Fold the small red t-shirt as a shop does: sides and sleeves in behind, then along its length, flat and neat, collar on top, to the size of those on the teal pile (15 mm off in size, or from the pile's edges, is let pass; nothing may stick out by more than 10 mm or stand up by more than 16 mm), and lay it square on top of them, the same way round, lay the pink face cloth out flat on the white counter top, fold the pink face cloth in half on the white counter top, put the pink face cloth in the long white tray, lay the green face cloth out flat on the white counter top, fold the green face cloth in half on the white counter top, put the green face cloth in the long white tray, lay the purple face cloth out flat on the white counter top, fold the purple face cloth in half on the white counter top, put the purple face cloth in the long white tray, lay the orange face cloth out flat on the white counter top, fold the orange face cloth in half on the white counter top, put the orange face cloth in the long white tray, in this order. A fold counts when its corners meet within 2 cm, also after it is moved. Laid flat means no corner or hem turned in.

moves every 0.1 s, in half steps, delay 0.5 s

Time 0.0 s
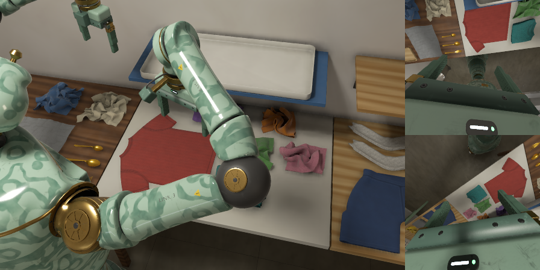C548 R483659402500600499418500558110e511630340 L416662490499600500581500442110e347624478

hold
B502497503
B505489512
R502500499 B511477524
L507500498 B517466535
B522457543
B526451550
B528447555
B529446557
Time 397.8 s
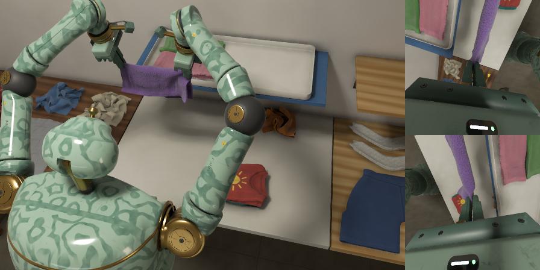C548 R482680473493596527527476593005e517648396 L430679486519596520479524405005e362665454

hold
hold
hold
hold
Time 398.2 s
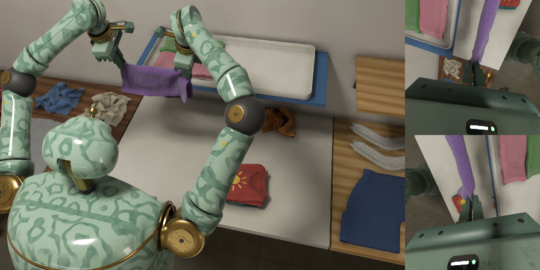C548 R482680473493596527527476593005e517648396 L430679486519596520479524405005e362665454

B501497500
B504491500
B508484500
B511477500
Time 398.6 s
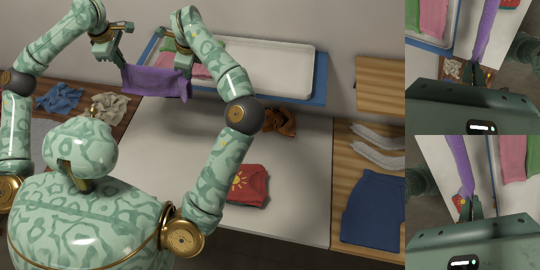C548 R482680473493596527527476593005e517648396 L430679486519596520479524405005e362665454

B514470500
B517463500
B520458500
R504500499 B521453501
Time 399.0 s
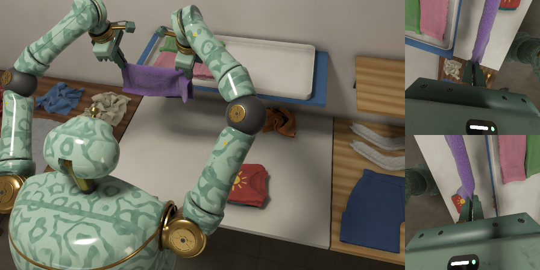C548 R485680473493596527527476593005e521648396 L433679487519596520479524405005e366665455

B523450501
B524448500
B525446500
B525445500
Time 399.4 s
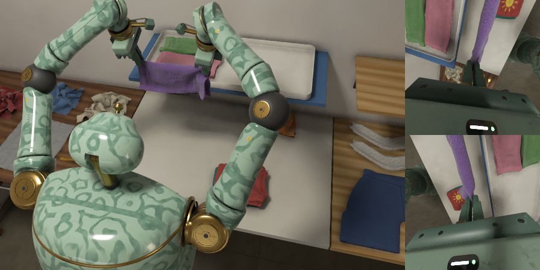C548 R501680476493596527527476593005e537648399 L449679490519596520479524405005e382665458

B525446500
B524448500
B523451500
B521454500
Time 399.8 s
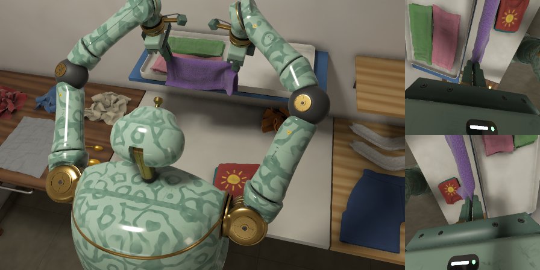C548 R524680480493596527527476593005e560648404 L473679494519596520479524405005e405665462

B519459500
B517465501
L496498499 B514471500
B510478500
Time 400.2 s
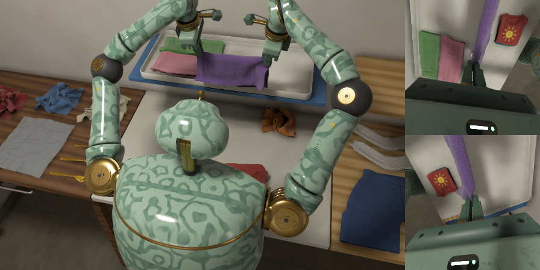C548 R549680485493596527527476593005e584648408 L497679498519596520479524405005e429665466

B507485500
B503492500
hold
hold
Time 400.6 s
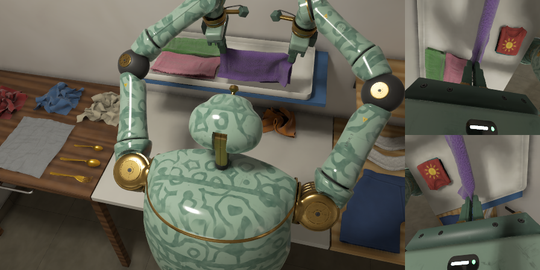C548 R565680488493596527527476593005e601648411 L514679502519596520479524405005e446665470

hold
hold
hold
hold
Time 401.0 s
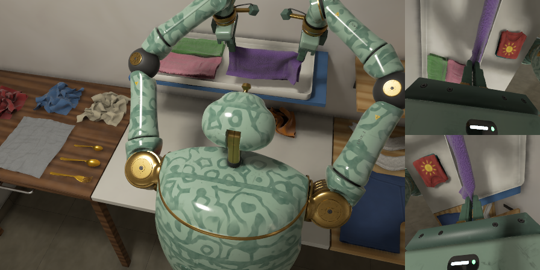C548 R570680489493596527527476593005e605648412 L518679502519596520479524405005e450665470

hold
hold
hold
hold
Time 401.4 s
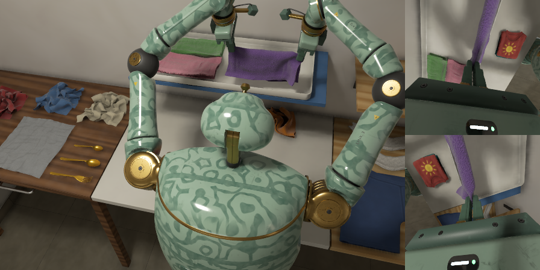C548 R569680489493596527527476593005e605648412 L518679502519596520479524405005e450665470

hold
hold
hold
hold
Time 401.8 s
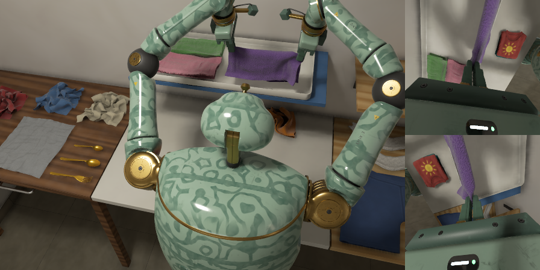C548 R569680489493596527527476593005e605648412 L518679502519596520479524405005e450665470

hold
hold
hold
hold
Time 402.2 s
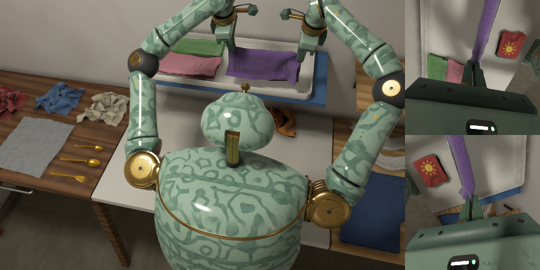C548 R569680489493596527527476593005e605648412 L518679502519596520479524405005e450665470

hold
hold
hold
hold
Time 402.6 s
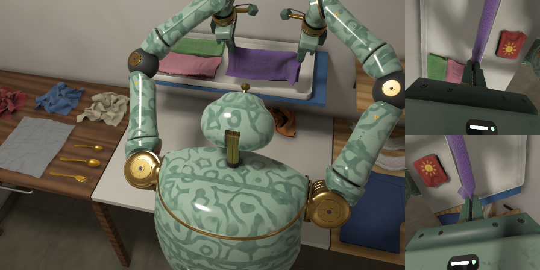C548 R569680489493596527527476593005e605648412 L518679502519596520479524405005e450665470

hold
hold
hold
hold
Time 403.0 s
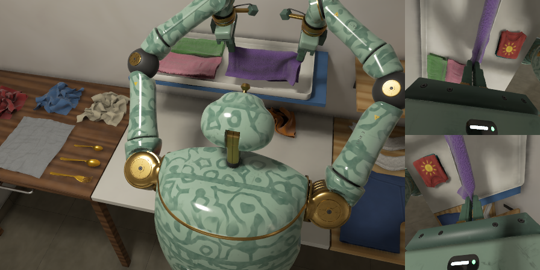C548 R569680489493596527527476593005e605648412 L518679502519596520479524405005e450665470

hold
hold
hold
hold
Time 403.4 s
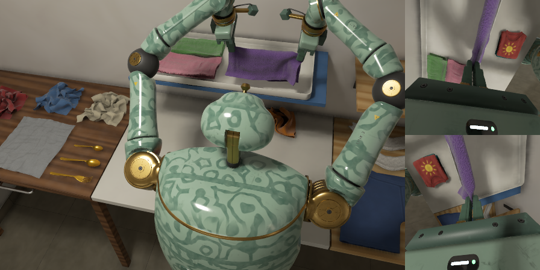C548 R569680489493596527527476593005e605648412 L518679502519596520479524405005e450665470

R502508509498500501500 L502508509498500499500
R505518518496500501500 L505518518496502501500
R505526525495500503500 L506524523496502501500
R506526521495500503500 L506526521496502501500
R504526514493498502500 L504528514493500502500
R503528511491498502500 L503528509491500502500
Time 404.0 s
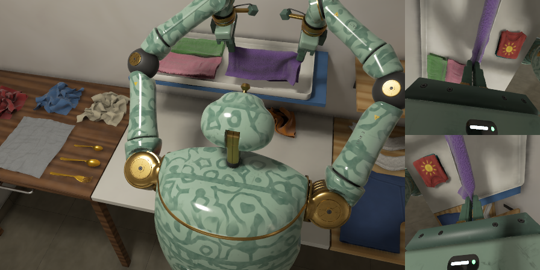C548 R569680489493596526527477593005e605648412 L518680503519596519479523405005e450666470

R502530509491498502500 L502528509493502502500
R502528509493500502500 L502528509493502502500
R502524509496500501500 L502526509
R503524509 L503524509496500501500
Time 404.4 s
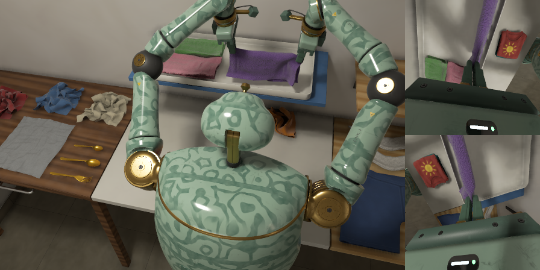C548 R570686494491597521527482595005e604651417 L519685507518597515478518404005e453669472

R504520514498500501500 L504520514
R506516521496500501500 L504518520496500501500
R507514527496498501500 L507516525496500501500
R506514529496498501500 L508514529496502501500
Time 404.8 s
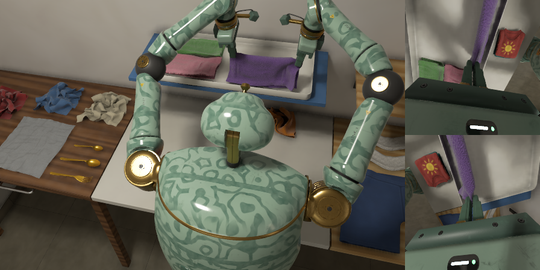C548 R571692496490598516527487596005e603654421 L520691509517598510477513404005e454673474

R508514529496500501500 L508514529498502501500
R508514528496500501500 L507516527498500501500
R507516527 L507518525496500501500
R505518525498498501500 L507518525496500501500
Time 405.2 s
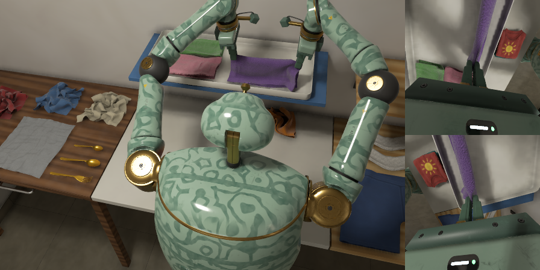C548 R572696500489598514526490596005e601657425 L521696513516598507477510403005e458675475

R507520525498500501500 L505520525498500501500
R505522525496500501500 L506522523498500501500
R506520523 L506522523
R506522523 L506522523
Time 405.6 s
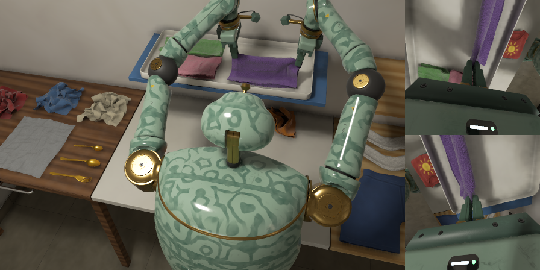C548 R574700506489599511526493596005e596661431 L522699519516599504476507403005e465677475

R506524521 L506522521
R505524518 L505524518
R505524518 L506526516
R503526518502500501500 L504526516
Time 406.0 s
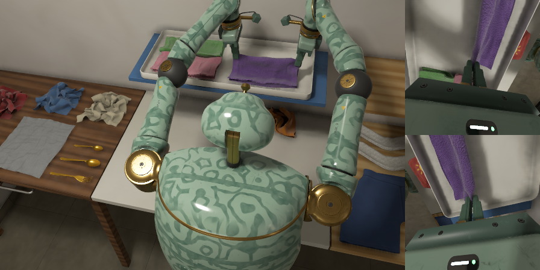C548 R575704512488599508525495597005e591666437 L524703525515599502476505403005e472679474

R504528516 L506526516502500501500
R505526512502500499500 L504526514
R502514507502500499500 L502516507502500501500
R499504502 L499506502
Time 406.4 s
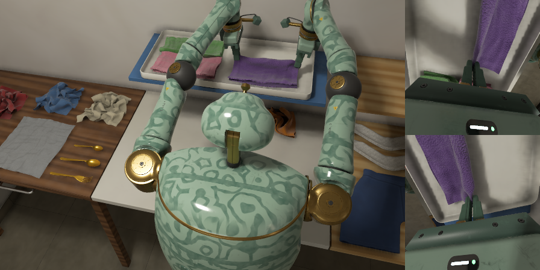C548 R576709516488599508525495597005e587671441 L525709529515599502476506403005e478681473

hold
hold
hold
hold
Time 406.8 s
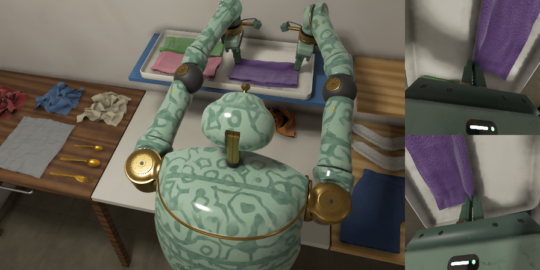C548 R577715519489599510525493596005e587674442 L526714532515599503476507403005e482683472

L499498498
L497496495
hold
hold
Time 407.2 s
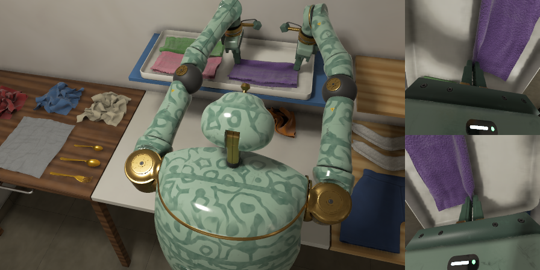C548 R577715519488599510525493596005e587674442 L526714532515599503476507403005e481683472

hold
hold
R502498507504502499513 L502498507504500499513
R504496514509502498517 L504496516509498498518
R506494514511502497500 L504492516511498497500
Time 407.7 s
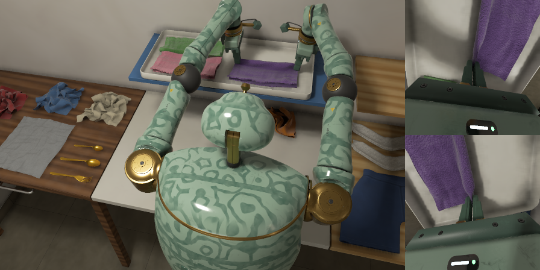C548 R577714519489599510525493596005e587674442 L525714532515599503476507403005e480683473

R505492512514502496500 L503490511514498496500
R501492511516502494500 L501494511516498494500
R501494511516502496500 L501496511516498494500
R503494511516502496500 L502494513516498496500
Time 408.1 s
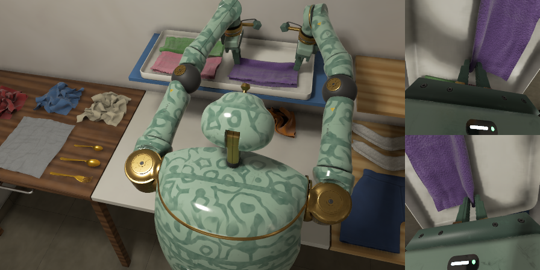C548 R577714521489599513526490596022e588674442 L526713534516599506477510403023e481683472

R505492512514502496500 L504490514514498496500
R503480509511502497500 L503480509512498495500
R500466506511500499500 L500468506509498497500
R499456502 L500456500
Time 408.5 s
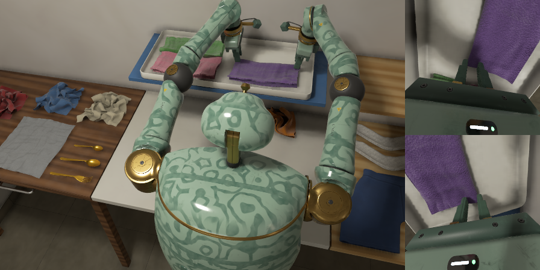C548 R578713523492597524527479594022e593671439 L526712536519597517478521405023e472685476

R498452493502500499500 L500452494504500499500
R496448484504502499500 L496446484504500499500
R492442472507502498500 L491444474507498498500
R490446457509502497500 L489446459509498498500
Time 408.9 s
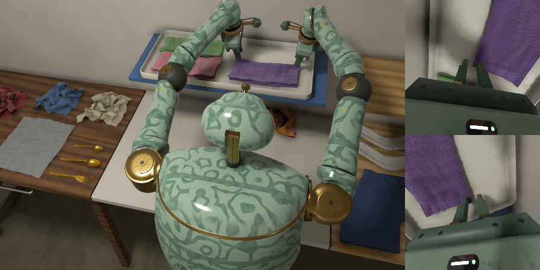C548 R579709526495595532528470591022e595669437 L527709539521594526480530407023e469684476

R486456448509500497500 L488458448509498498500
R491474462 L490478464507500498500
R496490484 L496494484502500499500
hold
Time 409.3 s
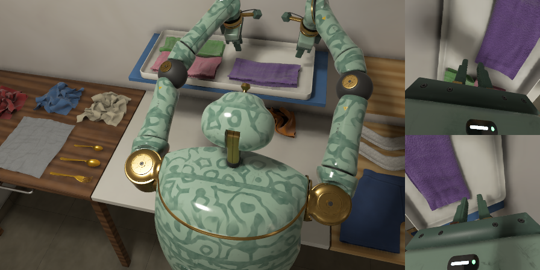C548 R578699523496593536528467590022e595664434 L526698536521593529481533408023e468679475

hold
hold
hold
R499498498 L499498498
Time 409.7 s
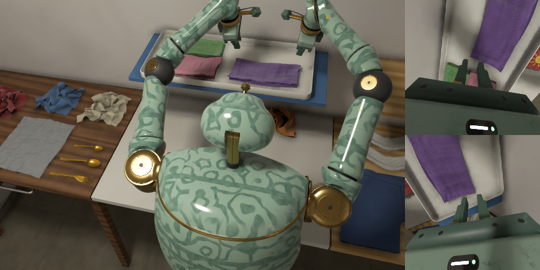C548 R576693516497592540528463588022e600658427 L525693529522591534482538409023e459677476

R499498498 L498498499
hold
hold
hold
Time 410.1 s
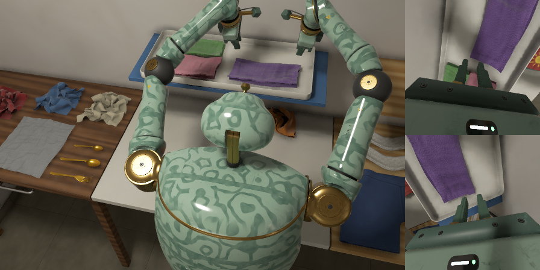C548 R576693516497592539528463589022e600658427 L525693529522592533482538409023e460677476

hold
L488498465497500497500
L474498432495500494503
L465500414496502493500e411494496
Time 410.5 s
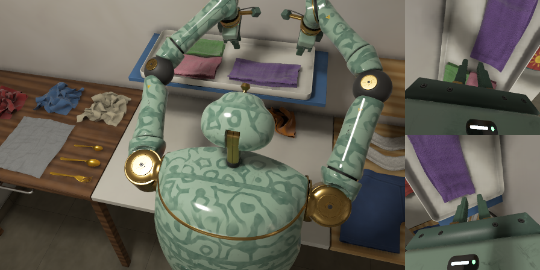C548 R576693516497592539528463589022e600658427 L525693529522592533482537409023e460677476

Re497494497 L466502412494502492500e419494492
L469506414492502491500
L473506415492502491500
L472510419492502491500
L475510424492502491503
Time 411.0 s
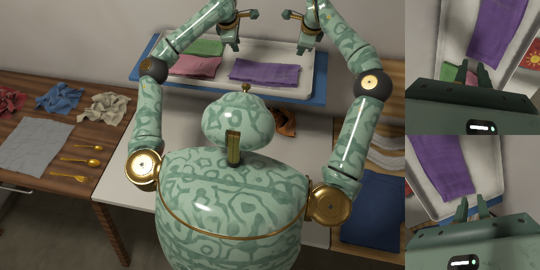C548 R576693516497592539528463589022e600658427 L522693521524592532483536408026e448677476

L478514429490500491500
L482518434491498489500
L485532437492492485500
L488550442491484483500
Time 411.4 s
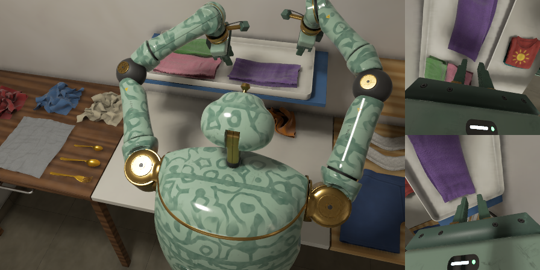C548 R576693516497592539528463589022e600658426 L515694503531591528484534407026e434677474

L491574445491480481500
L494588450491482481500
L495582461493486483500
L497566474495488488500
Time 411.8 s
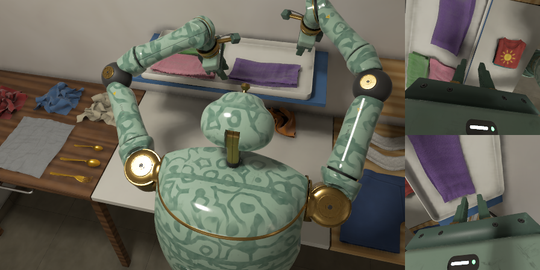C548 R576693516497592539528463589022e600658427 L511698489537590524488530405029e424680471

L499556481495490490500
L503558484495490490500
L503576489496486486500
L506594493494484484500
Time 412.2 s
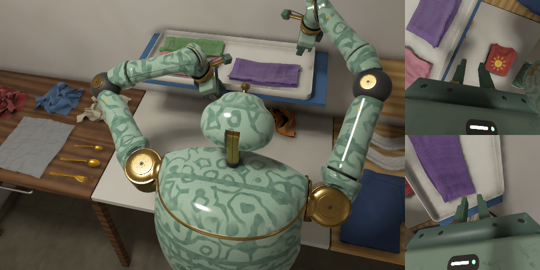C548 R576693516497592539528463589022e600658427 L509714478546585524504525403029e414690470

L510604501493484483500
L513606506494484484500
L516608511494484484500
L518606516496484486500
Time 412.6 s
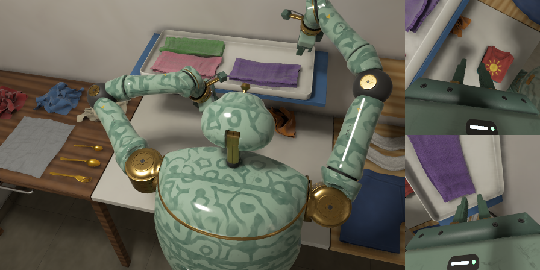C548 R576693516497592539528463589022e600657427 L510727475551582525514521403029e411699469

L520602518496484486500
L523596521496486486500
L526586524495488488500
L530574532
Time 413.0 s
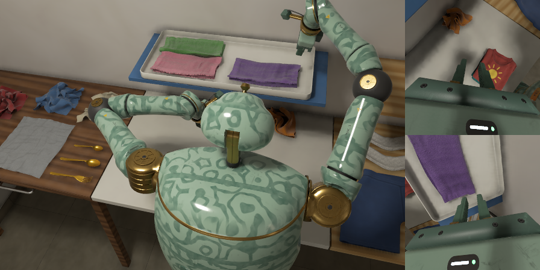C548 R576693516497592539528463589022e600658427 L512748475558577528527514405029e409717467

L539566543498496499500
L543558551499498504500
L529536536
hold
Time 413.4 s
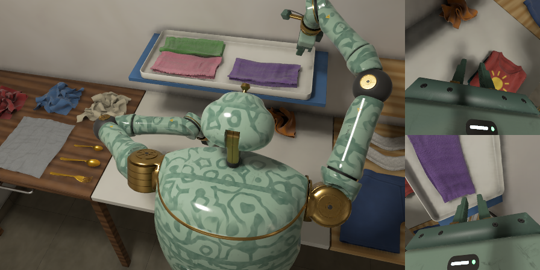C548 R576693516497592539528463589022e600658427 L517769478562572531538507408029e411732464

L501498504
hold
L505500506
L522518530499502502500
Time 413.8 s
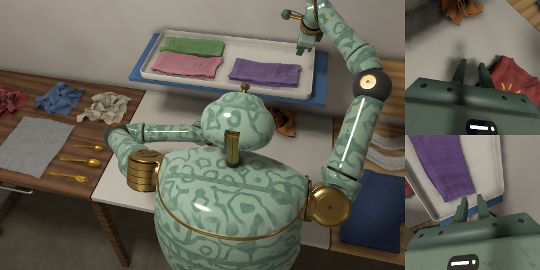C548 R576693516497592539528463589022e600657426 L525783487562572531541505409029e419739465

L542536554499502504500
L554540564499502504500
L554536564496502505500
L551530561496502507500
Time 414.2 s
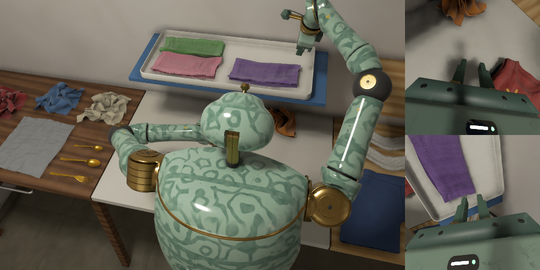C548 R576693516497592539528463589022e600657427 L525783488561572532541505409029e419739466

L549526559497502511500
L550522557497502511500
L548520556497502511500
L546516556497504511500
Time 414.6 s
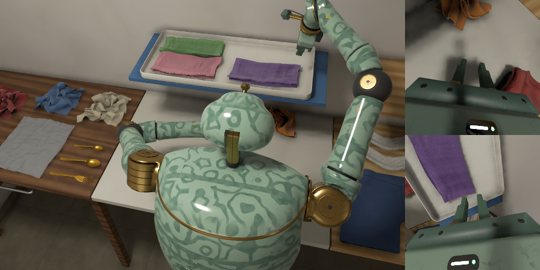C548 R576693516497592539528463589022e600658427 L534790498560574530539505408029e432740470

L543512551497504510500
L528506531498502506500
hold
hold
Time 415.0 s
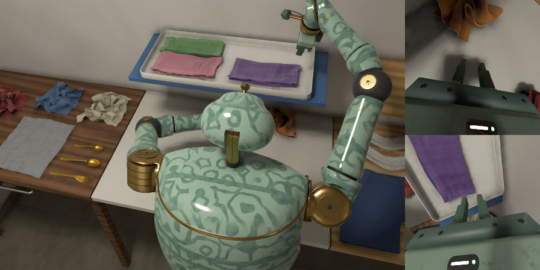C548 R576693516497592539528463589022e600657427 L544796511555579527537505407029e449738474

hold
L500498500
hold
L506500502
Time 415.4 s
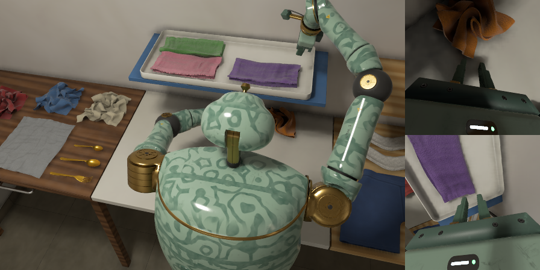C548 R576693516497592539528463589022e600657427 L552798520551583524535506407029e460737474

L513502506
L518506510
L521508515
L519510512
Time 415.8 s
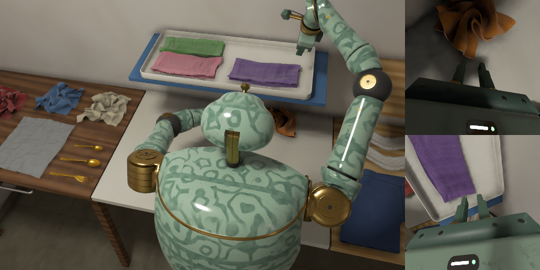C548 R576693516497592539528463589022e600658427 L551798520551582525535506407029e460737474

L516512509
L511512505
L507512504
L506508502
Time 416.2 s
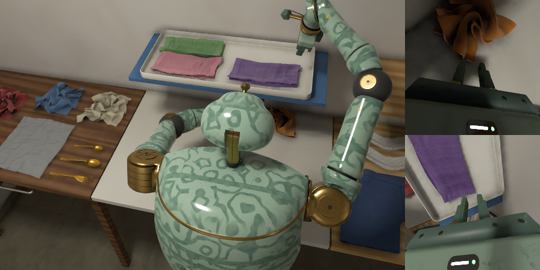C548 R576693516497592539528463589022e600658427 L554799522551583524535506407029e466737473

hold
hold
hold
hold
